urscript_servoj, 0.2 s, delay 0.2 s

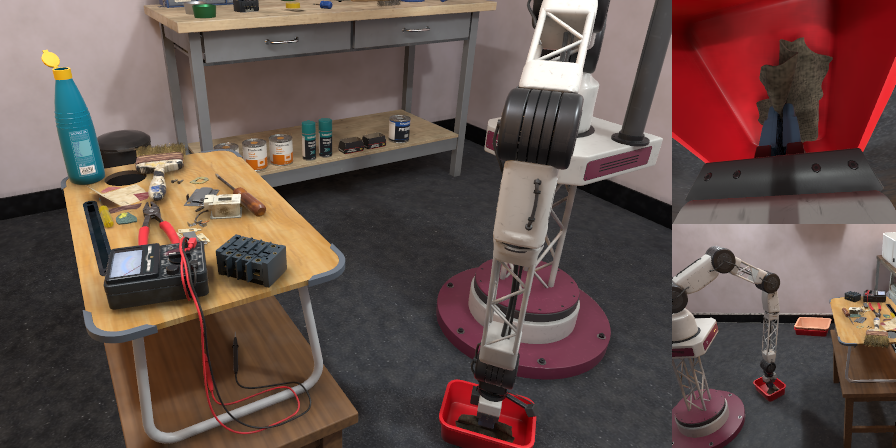R joints -37 67 50 75 0 -11 86, 432 311 52, 0 0 -100, 75 66 0, 4. Camera 1232 986 1155, -41 -78 -47, -88 47 0
servoj([-0.6463, 1.1634, 0.8709, 1.3059, -0.0040, -0.1994, 1.5025])
rq_move(245)

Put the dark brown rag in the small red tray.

rq_move(64)
